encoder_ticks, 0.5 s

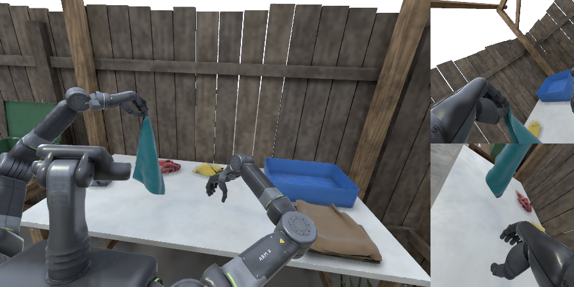R joints 109 50 -78 85 107 -72 -25, 594 -217 113, 0 0 -100, 51 86 0, 58, tips 15 10 124, 21 83 125, 4 83 125, -13 83 122, -28 86 109. L joints 127 39 -61 81 95 -53 9, 600 92 466, 50 -50 -71, -50 50 -70, 0, tips 12 -39 124, 23 -49 125, 2 -51 126, -12 -47 121, -27 -49 110. Torso joints 139. Base. Camera -146 -290 641, 93 11 -35, 13 -99 4
3284,2621,1158,3010,3263,1230,1767,58,15,10,124,21,83,125,4,83,125,-13,83,122,-28,86,109,3489,2487,1356,2975,3123,1442,2147,0,12,-39,124,23,-49,125,2,-51,126,-12,-47,121,-27,-49,110,139,0,0,2048

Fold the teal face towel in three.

3284,2621,1158,3010,3263,1230,1767,58,15,10,124,21,83,125,4,83,125,-12,82,122,-27,86,109,3488,2487,1356,2975,3123,1442,2147,0,18,-66,112,18,-31,117,4,-42,121,-12,-47,121,-27,-49,110,139,0,0,2048
